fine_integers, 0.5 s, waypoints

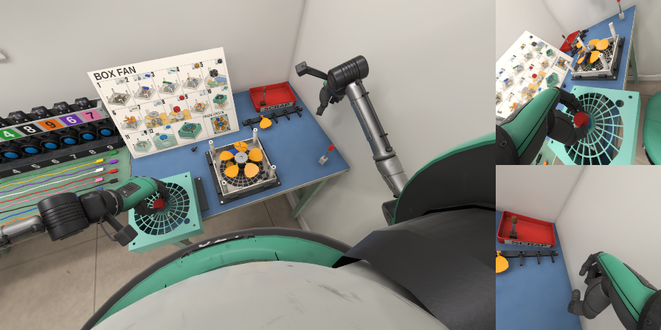R 482 -381 967, 1 0 -100, 79 -61 1, 18, tips 17 24 106, 17 70 108, 6 44 74, -10 40 66, -21 39 59. L 307 175 904, 0 -1 -100, -76 65 -1, 25, tips 15 -26 124, 24 -65 125, 6 -66 125, -10 -43 55, -22 -42 51. Base. Head -15 59. Camera 74 -18 1421, 48 -13 -86, -26 -97 1
48227,-38126,96658,28096,13891,154,1767,1664,2404,10649,1708,6964,10756,626,4378,7402,-978,3985,6558,-2137,3938,5933,30712,17542,90358,13079,-28522,130,2466,1502,-2594,12429,2401,-6533,12538,605,-6587,12525,-1022,-4334,5539,-2219,-4208,5053,0,0,0,-2622,10250

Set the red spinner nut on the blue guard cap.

48240,-38135,96649,28097,13891,153,1798,1658,2395,10653,1731,6913,10838,627,4379,7412,-980,3987,6571,-2069,3933,5884,30711,17666,90663,12954,-28577,130,2904,1499,-2328,12438,2418,-6757,12557,599,-6746,12525,-1035,-4358,5527,-2137,-4123,5112,-5,6,3,-2615,10247
